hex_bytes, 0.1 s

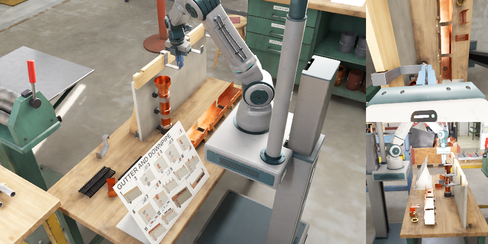R -45 848 1456, 6 99 12, 85 1 -53, 4. Base. Camera 1211, -2 64 77, 100 4 0

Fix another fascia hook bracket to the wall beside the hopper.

7F4802808800800800FF5800800800
